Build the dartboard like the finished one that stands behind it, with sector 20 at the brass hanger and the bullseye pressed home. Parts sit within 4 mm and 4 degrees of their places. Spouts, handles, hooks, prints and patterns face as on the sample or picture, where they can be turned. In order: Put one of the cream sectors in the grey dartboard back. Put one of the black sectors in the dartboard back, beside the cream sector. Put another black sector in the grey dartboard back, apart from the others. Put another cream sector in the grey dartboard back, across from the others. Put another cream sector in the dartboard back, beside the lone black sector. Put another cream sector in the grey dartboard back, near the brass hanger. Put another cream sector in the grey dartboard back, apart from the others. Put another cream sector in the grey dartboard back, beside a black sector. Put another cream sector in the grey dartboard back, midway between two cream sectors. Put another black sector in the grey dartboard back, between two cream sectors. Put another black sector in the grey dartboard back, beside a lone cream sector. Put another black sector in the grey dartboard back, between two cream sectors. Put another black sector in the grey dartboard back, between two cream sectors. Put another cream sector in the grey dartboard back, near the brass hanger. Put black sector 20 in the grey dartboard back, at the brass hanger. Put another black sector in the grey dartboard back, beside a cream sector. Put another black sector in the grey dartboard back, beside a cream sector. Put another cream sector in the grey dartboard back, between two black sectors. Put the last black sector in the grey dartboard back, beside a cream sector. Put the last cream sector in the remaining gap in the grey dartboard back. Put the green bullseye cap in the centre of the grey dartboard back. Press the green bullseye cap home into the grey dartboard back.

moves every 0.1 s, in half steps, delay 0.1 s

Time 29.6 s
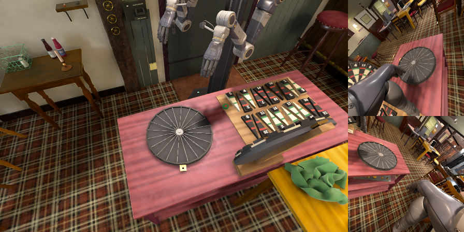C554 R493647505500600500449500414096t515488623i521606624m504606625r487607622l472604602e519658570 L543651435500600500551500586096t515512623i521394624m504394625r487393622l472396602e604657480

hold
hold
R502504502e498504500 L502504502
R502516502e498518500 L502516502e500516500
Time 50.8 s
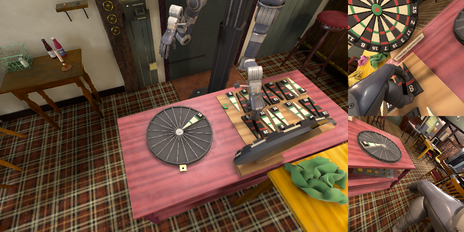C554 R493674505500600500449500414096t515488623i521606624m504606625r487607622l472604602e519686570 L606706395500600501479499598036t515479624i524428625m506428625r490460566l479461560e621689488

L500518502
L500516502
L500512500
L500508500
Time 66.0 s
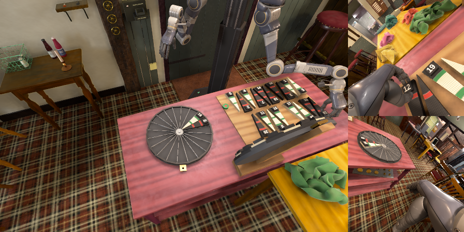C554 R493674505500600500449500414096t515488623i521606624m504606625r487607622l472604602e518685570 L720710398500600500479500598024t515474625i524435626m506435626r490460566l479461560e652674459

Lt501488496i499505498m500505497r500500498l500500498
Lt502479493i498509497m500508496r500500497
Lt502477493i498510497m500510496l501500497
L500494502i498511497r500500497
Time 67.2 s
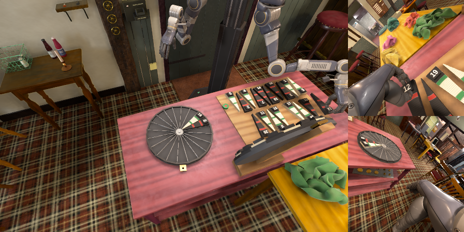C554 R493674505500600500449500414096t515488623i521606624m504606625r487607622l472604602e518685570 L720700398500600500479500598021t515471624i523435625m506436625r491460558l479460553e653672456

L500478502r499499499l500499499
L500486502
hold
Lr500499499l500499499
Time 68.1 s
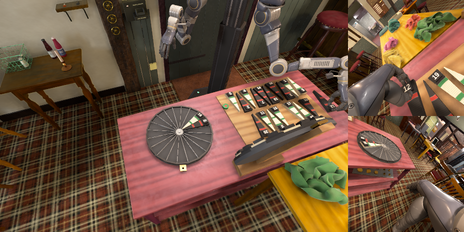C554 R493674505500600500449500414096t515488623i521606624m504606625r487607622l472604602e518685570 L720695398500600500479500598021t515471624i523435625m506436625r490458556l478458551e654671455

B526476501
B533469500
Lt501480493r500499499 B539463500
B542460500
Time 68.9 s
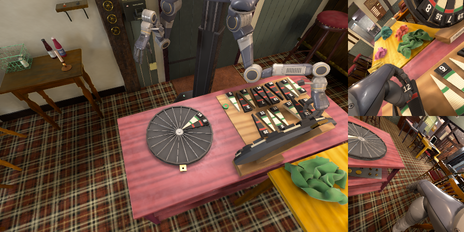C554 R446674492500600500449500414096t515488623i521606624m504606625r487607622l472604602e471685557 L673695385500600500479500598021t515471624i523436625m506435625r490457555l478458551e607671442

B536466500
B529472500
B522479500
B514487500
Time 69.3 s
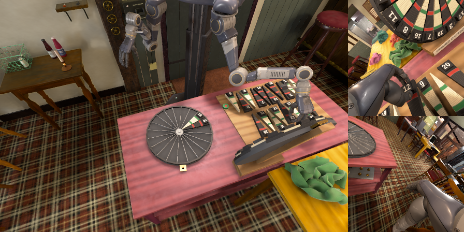C554 R427674487500600500449500414096t515488623i521606624m504606625r487607622l472604602e453686552 L654694380501600500479500598021t515471624i523436625m506435625r490457555l478458551e589671437

hold
hold
hold
hold
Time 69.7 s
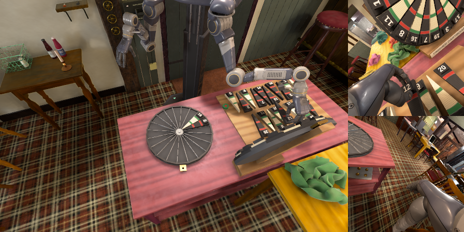C554 R427674486500600500449500414096t515488623i521606624m504606625r487607622l472604602e452686551 L654695379500600500479500598021t515471624i523436625m506435625r490457555l478458551e587671436

hold
hold
hold
hold
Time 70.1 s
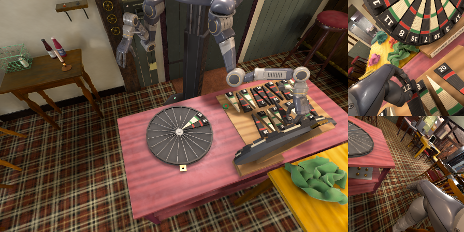C554 R426674486500600500449500414096t515488623i521606624m504606625r487607622l472604602e452685551 L653695379500600500479500598021t515471624i523436625m506435625r490457555l478458551e587671436

hold
L494498501
L484498498500498500500
L470498498500496500500
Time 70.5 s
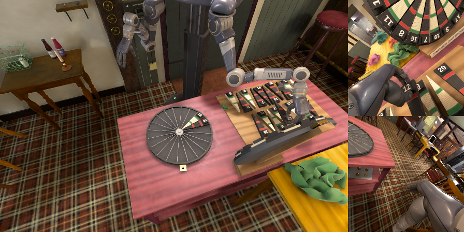C554 R427674486500600500449500414096t515488623i521606624m504606625r487607622l472604602e452685551 L652695379500600500479500598021t515471624i523436625m506435625r490457555l478458551e586671436

L457498495500494500500
L441498491500492500500
L426498488500492502500
L412498486500492502500
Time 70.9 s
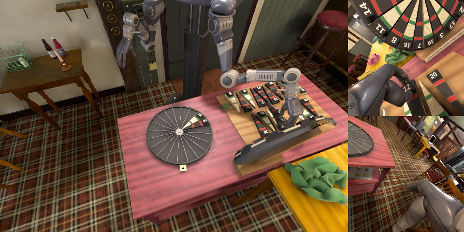C554 R427674486500600500449500414096t515488623i521606624m504606625r487607622l472604602e452685551 L639695376500600500473500596021t515471624i523436625m506435625r490457555l478458551e577676439

L403498481500490500500
L399498480500488500500
L399498478500488500500
L398498474500488500500
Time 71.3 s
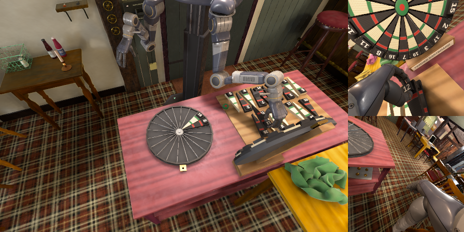C554 R426674486500600500449500414096t515488623i521606624m504606625r487607622l472604602e452685551 L617695372500600500465500594021t515471624i523436625m506435625r490457555l478458551e565682445

R500500502 L400498471500488502500
L402498469500490502500
L404500467500490500500
L403498463500488500500
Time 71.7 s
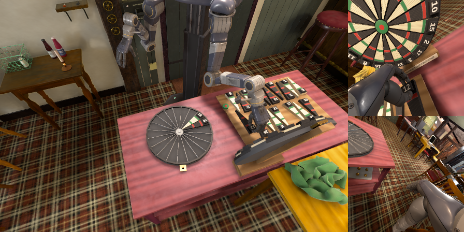C554 R426674486500600500449500414096t515488623i521606624m504606625r487607622l472604602e452686551 L595695365500600500457500590021t515471624i523436625m506435625r490457555l478458551e558684449

L403498461500488502500
L405498459500488502500
L406498457500490500500
L408498454500490500500
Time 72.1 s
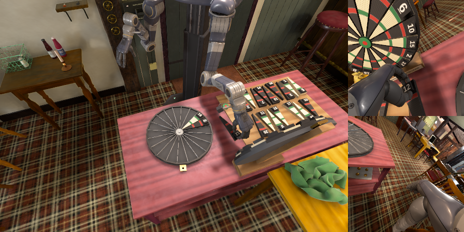C554 R426674486500600500449500414096t515488623i521606624m504606625r487607622l472604602e452686551 L573695355500600500449500586021t515471624i523436625m506435625r490457555l478458551e551681445

L410498452500488500500
L410500450498488500500
L412502450498490500500
L422506455498490500500
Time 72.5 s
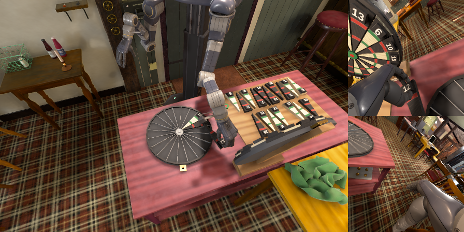C554 R426674486500600500449500414096t515488623i521606624m504606625r487607622l472604602e452686551 L552695344500600500442500581021t515471624i523436625m506435625r490457555l478458551e544675438

L433512461496490498500
L446516470496494498500
L459516479496496498500
L474514485496496498500
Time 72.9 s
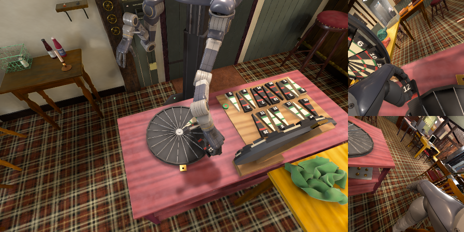C554 R426674486500600500449500414096t515488623i521606624m504606625r487607622l472604602e452686551 L541698337502600498438502578021t515471624i523436625m506435625r490457555l478458551e540671434

L487512491498498498500
L494506497
L498500500498500500500
hold
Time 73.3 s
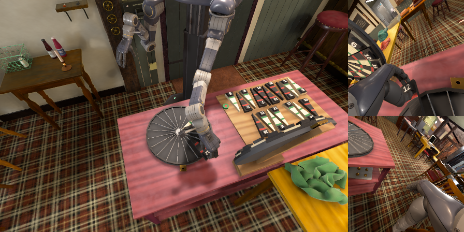C554 R426674486500600500449500414096t515488623i521606624m504606625r487607622l472604602e452686551 L537700335503600496437504577021t515471624i523436625m506435625r490457555l478458551e538669432

hold
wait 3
L504500504
hold
hold
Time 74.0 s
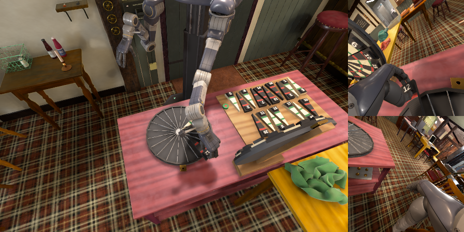C554 R426674486500600500449500414096t515488623i521606624m504606625r487607622l472604602e452686551 L538701335503600496437505577021t515471624i523436625m506435625r490457555l478458551e538669433

hold
L498506498
L496514496498500498500
L496518498
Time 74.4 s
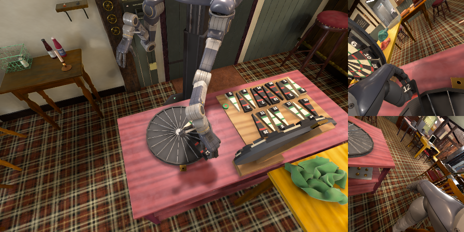C554 R426674486500600500449500414096t515488623i521606624m504606625r487607622l472604602e452686551 L537702335503600496437505577021t515471624i523436625m506435625r490457555l478458551e538669433

L496520504
L493516511
L488512518
L483506524
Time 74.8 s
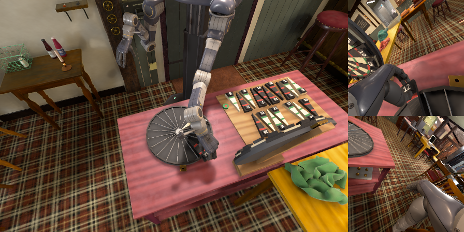C554 R426674486500600500449500414096t515488623i521606624m504606625r487607622l472604602e452686551 L536706336504600495437506577021t515471624i523436625m506435625r490457555l478458551e538671435

L481502526t500480494m500510497
L481500526
L482498522
L488500518
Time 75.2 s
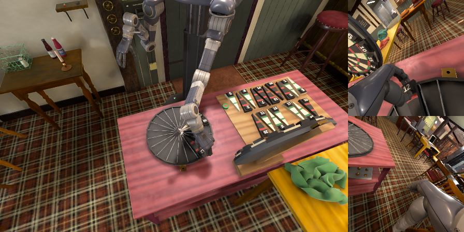C554 R426674486500600500449500414096t515488623i521606624m504606625r487607622l472604602e452686551 L531707341504600495437506577021t514471624i523436625m506436625r490457555l478458551e537673439

L491500513
L497502506502500502500
L500506502504500504500
L504508500507500505500
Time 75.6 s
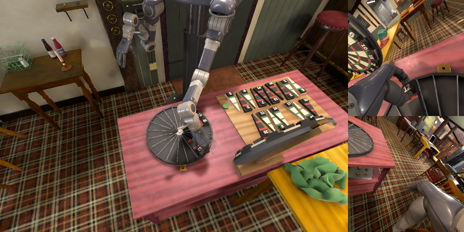C554 R426674486500600500449500414096t515488623i521606624m504606625r487607622l472604602e452686551 L530707343503600496436505577021t514471624i523436625m506436625r490457555l478458551e537674439

L506508499505500505500
L504506500504500504500
L504504502
hold
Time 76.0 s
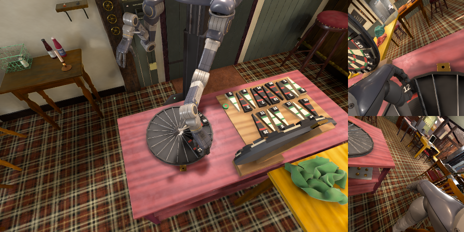C554 R426674486500600500449500414096t515488623i521606624m504606625r487607622l472604602e452686551 L530709343500600500436500577021t514471624i523436625m506436625r490457555l478458551e537673438

L502500502
hold
Lt502479494i500511497m499510496
Lt501484496i500508498m499507497
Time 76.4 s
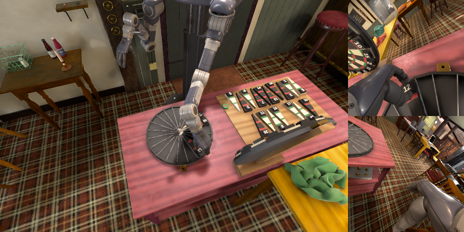C554 R426674486500600500449500414096t515488623i521606624m504606625r487607622l472604602e452686551 L530709343500600500436500577021t514471624i523436625m506436625r490457555l478458551e537673438

Lt500495499i500503499m500503499
L502498502t499501500i499499500m500499500
Lt499502500i499498500m500498500
L502496502t499503500i499496500m500496500
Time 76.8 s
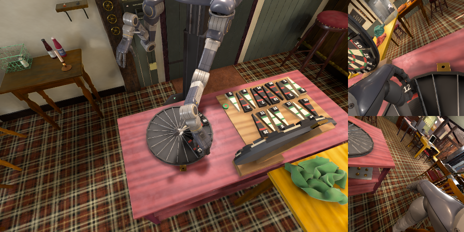C554 R426674486500600500449500414096t515488623i521606624m504606625r487607622l472604602e452686551 L530709343500600500436500577024t515473625i524435625m506435626r490457555l478458551e537673438

L502492502t500504500i499496500m500496500
L500486502t500507500i500492500m500492500r500501504l500502504
L500476502l500501503
L500468502r500502507l501502506
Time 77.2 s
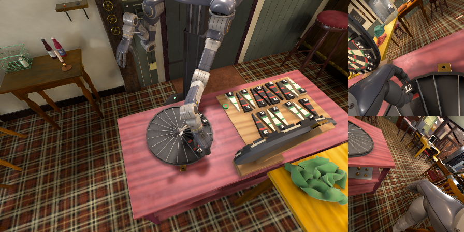C554 R426674486500600500449500414096t515488623i521606624m504606625r487607622l472604602e452686551 L530707343500600500436500577035t514479624i523428625m506428626r490458557l478459553e537672438

L507460505t501501500r500501503l500500503
L515456510500498500500l500500503
L530462519500494500500r500500502l500500502
L545470527500490500500
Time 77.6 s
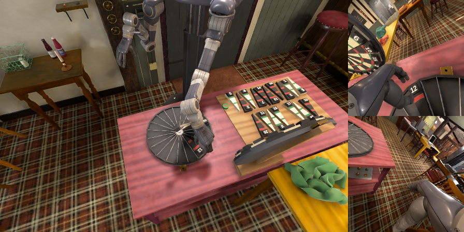C554 R426674486500600500449500414096t515488623i521606624m504606625r487607622l472604602e452686551 L532698344500600500436500576040t515481624i523426625m506425626r490459562l478460557e537672438

L565480537500488500500
L580488545500486500500r500500502l500500501
L593494556500482500500l500501501
L604498562502480500500r500500502
